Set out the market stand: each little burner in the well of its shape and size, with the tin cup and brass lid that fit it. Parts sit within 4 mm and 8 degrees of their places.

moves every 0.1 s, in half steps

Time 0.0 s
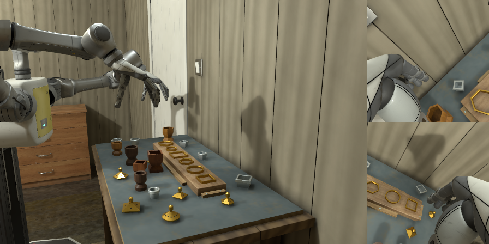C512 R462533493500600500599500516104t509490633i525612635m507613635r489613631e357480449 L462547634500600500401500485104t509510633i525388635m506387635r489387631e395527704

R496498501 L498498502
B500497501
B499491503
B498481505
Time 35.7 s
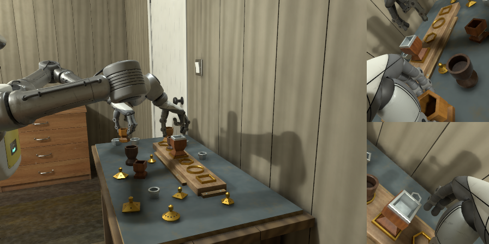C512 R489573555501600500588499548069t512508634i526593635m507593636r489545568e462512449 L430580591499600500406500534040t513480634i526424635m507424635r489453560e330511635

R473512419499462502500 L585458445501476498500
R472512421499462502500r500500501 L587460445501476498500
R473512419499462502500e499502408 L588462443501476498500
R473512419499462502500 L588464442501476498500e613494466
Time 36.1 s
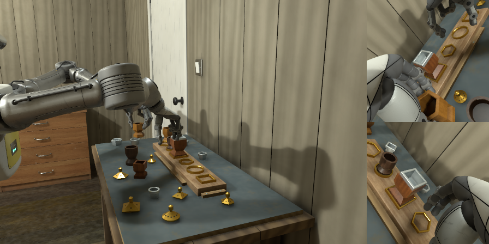C512 R483576536501600500568499573069t512508634i526593635m507593636r489544571e463513427 L451570578499600499401499514040t513480634i526424635m507424635r489453560e353511632

R471514418499462502500 L588466442501476498500e610490458
R473514419499462502500 L588466443503476499500t501490498i499504499e609490449
R473514419499462502500 L590470444503476499500t500490498e607494442
R475514420499462502500 L590476442501476498500t500490499m500505499e604496435
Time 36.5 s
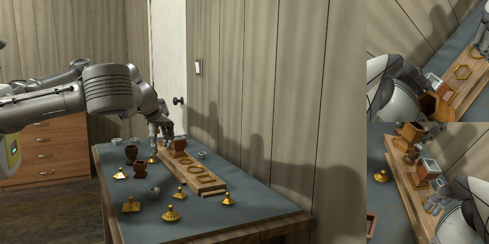C512 R478579518501600500545500589069t512508634i526593635m507593636r489544571e460512408 L471563565499600500400499496040t514480634i526424635m507424635r489453560e376509621

R473514419499462502500 L592488443501476498500t500490499e600498427
R472514421499462502500 L592498443501478498500t500490499
R474512422499462502500 L584516446501478498500t500490498
R474512422499462502500 L575540454501478498500t500490498
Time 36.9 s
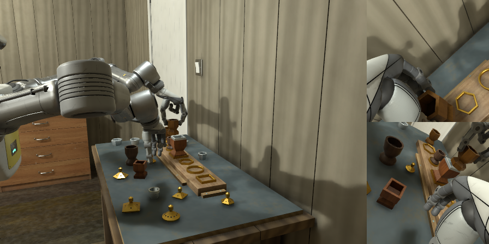C512 R472582501501600500518500598069t512508634i526593635m507593636r489544571e453510391 L491563553499600499402499478040t514480634i526424635m507424636r489453560e397509605

R471514423499462502500 L560564465501480496500t500490498
R471514423499462502500 L544582474501482496500t500491499
R471514423497462501500 L525584486501488498500t500491499e534550468
R471512423497462501500 L510574495501494498500t500491499
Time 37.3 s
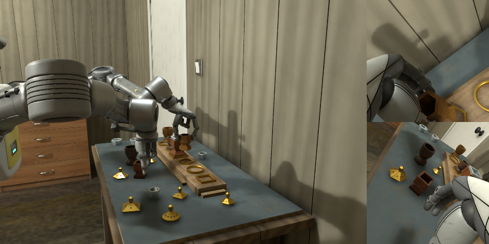C512 R467585484501600500490500600069t512508634i526593635m507593636r489544571e445510379 L502579546499600500406499466040t513480634i526424635m507424636r489453560e408519594

R470512420499464502500 L501552503t500490498m500505498
R469514418499466502500 L497534503t500490498
R473520424497476501500 Lt500490499
R478524438497486501500 L497502501t500490499
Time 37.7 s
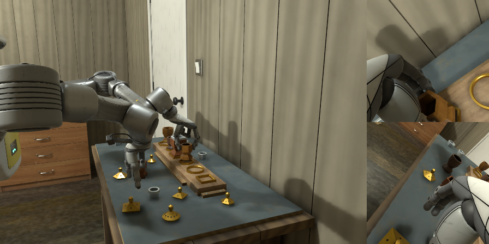C512 R461588468501600501469500595069t512508634i526593635m507593636r489544571e437512368 L503587546500600500406500465040t514480634i526424635m507424635r489453560e409524594

R486524463 Lt500490499
R492520486 Lt500490499
Lt500490499
R497502501500500500500 Lt500490499
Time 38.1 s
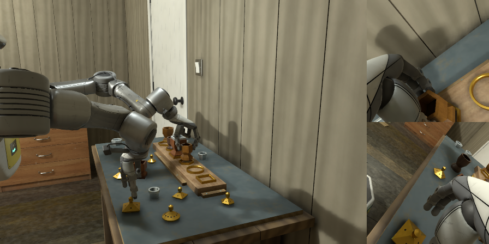C512 R459593461500600500465500594069t512508634i526593635m507593636r489544571e435513365 L503587546500600500406500465040t513480634i526424635m507424635r489453560e409524594

Lt500490499
Lt500490499
Lt500490499
Lt500490499
R497498503 L497498503t500490498
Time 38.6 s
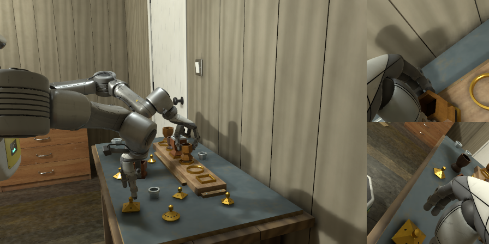C512 R459593461500600500465500594069t512508634i526593635m507593636r489544571e435513365 L503587546500600500406500465040t513480634i526424635m507424635r489453560e409524594

R496498505 L496498505t500490498
R496498505 L496498505t499490498
Lt499490499
Lt499490499
